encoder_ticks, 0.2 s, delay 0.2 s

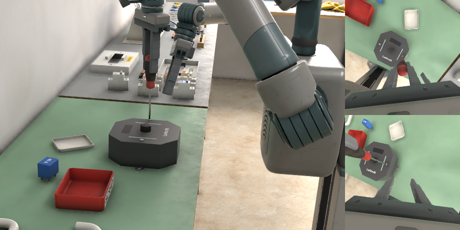R joints -40 102 58 138 -72 70 50, 419 -298 980, 22 34 -91, 18 -93 -31, 58. L joints 149 -14 -125 84 -19 68 98, 463 -175 1089, 0 -1 -100, 59 -80 0, 28. Torso joints 589. Base. Camera 277 1380 1512, 7 -94 -34, -99 -9 5
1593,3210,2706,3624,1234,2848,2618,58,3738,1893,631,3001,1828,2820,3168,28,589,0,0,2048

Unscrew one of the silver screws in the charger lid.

1594,3211,2707,3624,1235,2848,2619,58,3749,1898,643,2973,1829,2864,3483,0,589,0,0,2048
